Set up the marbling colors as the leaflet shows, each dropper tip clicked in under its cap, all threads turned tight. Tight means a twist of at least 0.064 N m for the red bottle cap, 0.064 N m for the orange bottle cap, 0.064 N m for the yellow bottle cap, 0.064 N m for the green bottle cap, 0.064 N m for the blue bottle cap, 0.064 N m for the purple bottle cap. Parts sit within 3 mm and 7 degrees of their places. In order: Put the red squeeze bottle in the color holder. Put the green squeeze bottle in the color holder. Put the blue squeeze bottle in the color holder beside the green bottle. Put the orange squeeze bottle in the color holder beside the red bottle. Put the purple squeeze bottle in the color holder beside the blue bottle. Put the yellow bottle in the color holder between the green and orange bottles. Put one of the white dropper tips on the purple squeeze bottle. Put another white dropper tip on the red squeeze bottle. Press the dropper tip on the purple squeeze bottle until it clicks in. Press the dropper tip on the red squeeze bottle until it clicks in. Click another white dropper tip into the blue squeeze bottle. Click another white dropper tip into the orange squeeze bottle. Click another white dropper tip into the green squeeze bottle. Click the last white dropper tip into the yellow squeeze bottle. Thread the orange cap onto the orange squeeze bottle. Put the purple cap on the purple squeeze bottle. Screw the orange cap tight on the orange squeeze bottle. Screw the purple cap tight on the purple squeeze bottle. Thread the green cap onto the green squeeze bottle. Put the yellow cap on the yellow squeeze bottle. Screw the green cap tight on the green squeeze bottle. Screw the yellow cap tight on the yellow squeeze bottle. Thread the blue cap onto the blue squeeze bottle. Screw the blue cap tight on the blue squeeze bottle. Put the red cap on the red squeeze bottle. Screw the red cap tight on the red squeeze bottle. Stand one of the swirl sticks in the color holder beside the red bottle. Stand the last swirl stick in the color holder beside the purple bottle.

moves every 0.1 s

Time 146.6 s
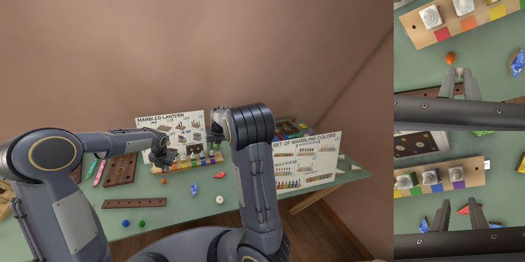C543 R526646372500600500599500514029e528546304 L462653345500600499596500474013e430549288

L541496545500512500500
L537499545500511499500
L530501542501510499500
L519503534501508500500
L510504524501506500500
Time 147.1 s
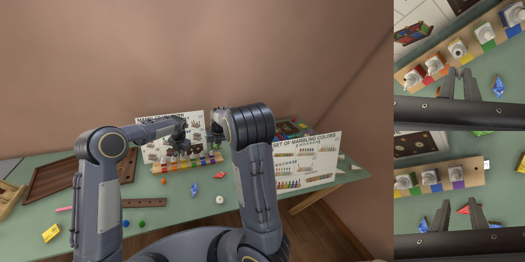C543 R526646372500600500599500514029e528546304 L479653366500600499590500456013e442563304

L503503512501504500500
L500500503
hold
L500499499
hold
hold
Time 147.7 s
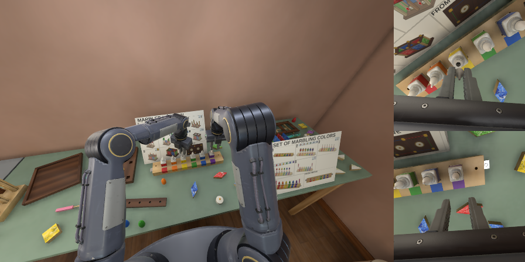C543 R526645372500600500599500514029e528546304 L480653370500600500588500453013e444565307

L499500499
R499499499 L498500499
hold
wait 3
L500500499
L500502499
